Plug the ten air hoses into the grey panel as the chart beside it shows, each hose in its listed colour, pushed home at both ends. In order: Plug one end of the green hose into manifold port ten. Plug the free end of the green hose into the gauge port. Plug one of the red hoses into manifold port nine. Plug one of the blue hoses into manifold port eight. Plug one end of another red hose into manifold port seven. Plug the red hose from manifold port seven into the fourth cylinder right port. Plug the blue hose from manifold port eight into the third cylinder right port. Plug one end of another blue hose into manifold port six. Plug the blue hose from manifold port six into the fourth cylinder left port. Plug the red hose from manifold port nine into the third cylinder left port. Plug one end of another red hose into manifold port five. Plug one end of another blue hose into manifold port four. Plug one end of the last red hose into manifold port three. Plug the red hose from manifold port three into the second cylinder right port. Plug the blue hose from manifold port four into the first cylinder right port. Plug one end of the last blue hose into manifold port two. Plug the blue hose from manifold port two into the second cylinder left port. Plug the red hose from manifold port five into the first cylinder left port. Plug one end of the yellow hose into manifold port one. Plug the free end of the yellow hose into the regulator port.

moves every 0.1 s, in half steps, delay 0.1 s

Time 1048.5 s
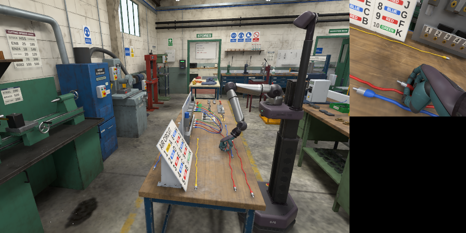C518 R594680578492594467403501526001t519534606i519556608m507543566r490540558l479540553e616569650

R499496504t502523485i505476482m500501498r500501499l500501499
R501486510t502524485
R503466518501502502500t502524484i505476481r499501499l500501499e506474519
R508444527501504502500i506475481m500501499r499501499e511458528
R514422540501510502500t502521487i505478484m500501499l500500499e517440541
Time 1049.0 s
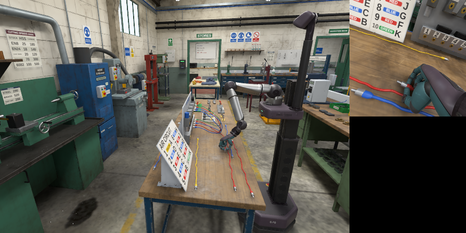C518 R594677579491594467403500526001t518534606i519556609m507545563r490542556l478542551e616567651

R516414552500518500500t501517490i504482488m500501498r500501498l500501498e522426544
R515412562500528500500t501512493i503485491
R515418569502536499500t501514492i503484490r500502499
R515426575502542499500t502517490i504481488m500500501r500501500l500499501
R511434578502546499500t502519488i504479485r500501501
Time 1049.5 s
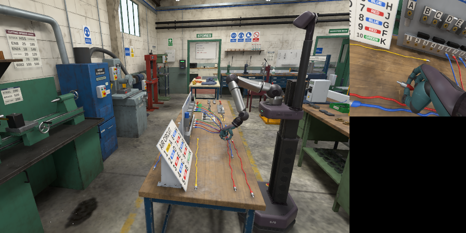C518 R596660591486594469409500542002t518534607i519556609m507546561r490543554l478543549e621553659

R508442581501546498500t503522486i505478483r500500501
R504448580501546498500t503524484i505476481e529460535
R500454582501546498500t503525483i506475480l501500500e529464535
R495456581502548499500e528468535
R490456583502548499500
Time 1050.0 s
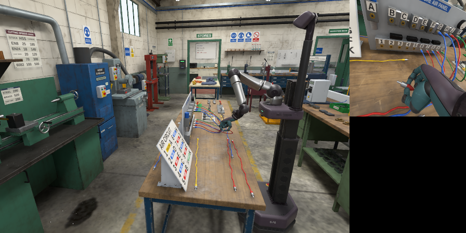C518 R597649607478595476428501570002t518534607i519556609m507546562r490543556l478542551e627542667

R483456582501548498500t503523485i506477482
R476456585501546498500t502519488i504480486
R472456586501548498500t502515492i504484490m500500499r500501499l500501499
R466456586501548498500t501512493i503486491r500500499e532474530
R459456586501548498500e530480529
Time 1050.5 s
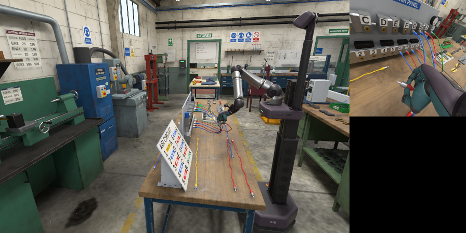C518 R593641623473595485453501588002t518534607i519556609m507546562r490544555l478542550e634535673

R454456587501546498500m500500501l501499501e527484525
R450456589501546498500e523486520
R446456590502546499500e518490518
R441456589501546498500
R436460586502546499500
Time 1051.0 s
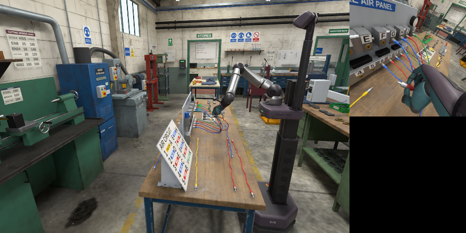C518 R581631644471596496488500599002t518534607i518556609m507546563r490543555l478542550e639531679

R431464582501542498500
R427478568500534500500
R423492555500524500500
R420506539500514500500t501514492i503485490r500500501
R422512526t502516491i504483489
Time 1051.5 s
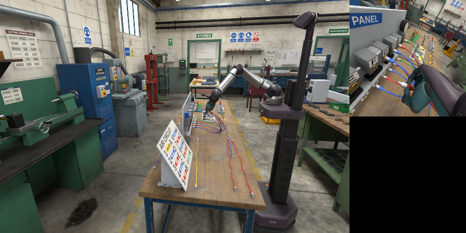C518 R566626659472596504514500599002t518534607i519556609m507546563r490543555l478542551e638533679

R430514517t502519489i504481487
R443510511t503521487i505479485e471540486
R459506508t503523485i505477483
R475502506
R489500504501500502500
